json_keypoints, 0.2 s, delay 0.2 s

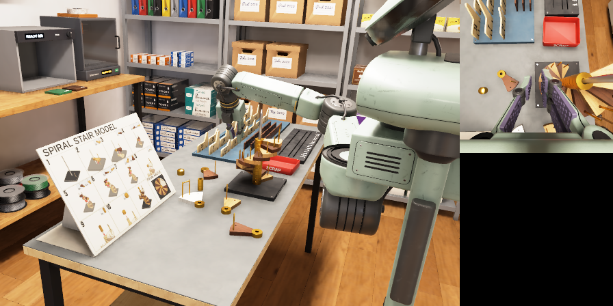R 713 -456 187, 5 -50 -86, -100 -9 0, 18. Base. Camera 112 755 604, 43 -84 -34, -88 -47 4
{"arm": {"points": [706.8, -395.6, 290.4, 731.6, -453.8, 186.7, 693.8, -457.3, 186.6]}, "base": [0.0, 0.0, 0.000]}

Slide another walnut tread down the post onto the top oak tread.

{"arm": {"points": [720.1, -391.6, 282.3, 742.8, -450.6, 178.5, 704.9, -452.8, 178.4]}}
